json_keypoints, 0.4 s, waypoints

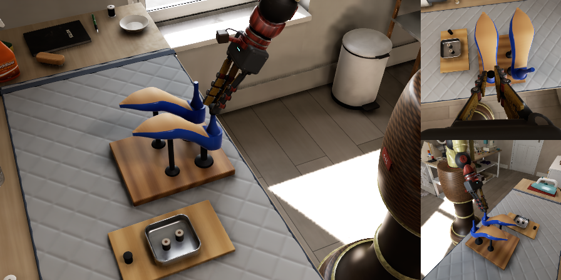R 621 -85 214, 47 15 -87, 29 -96 0, 18. Camera 666 835 988, -2 -71 -70, -100 3 1
{"arm": {"points": [564.3, -103.1, 318.2, 615.6, -67.2, 214.1, 626.8, -103.6, 214.0]}}

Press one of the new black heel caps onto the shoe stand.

{"arm": {"points": [566.8, -103.2, 321.2, 618.8, -75.8, 216.1, 624.8, -95.4, 216.0]}}
